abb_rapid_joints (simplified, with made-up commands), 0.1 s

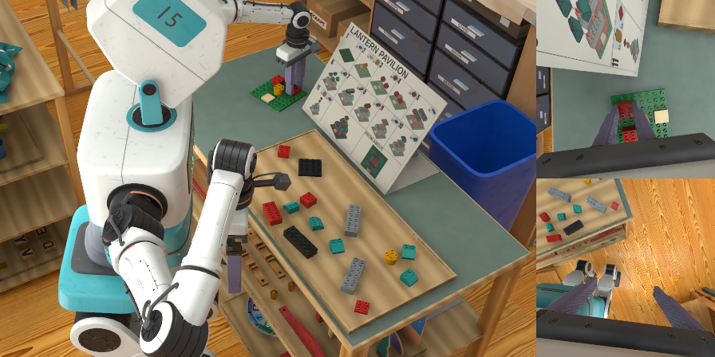R joints 131 68 -82 132 -45 111 -106, 240 -260 1063, 0 0 -100, 0 -100 0, 128. L joints 89 76 -106 59 99 -75 -64, 415 647 772, 1 0 -100, -71 -70 0, 30. Torso joints 286. Base. Camera 251 -1136 2146, 4 71 -70, 100 -2 3
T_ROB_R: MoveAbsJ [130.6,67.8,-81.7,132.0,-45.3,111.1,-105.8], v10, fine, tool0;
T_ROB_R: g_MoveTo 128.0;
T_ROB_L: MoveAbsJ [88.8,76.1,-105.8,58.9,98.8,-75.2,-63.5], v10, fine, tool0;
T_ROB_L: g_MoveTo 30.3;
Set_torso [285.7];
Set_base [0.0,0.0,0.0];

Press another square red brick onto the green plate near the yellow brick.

T_ROB_L: g_MoveTo 40.3;
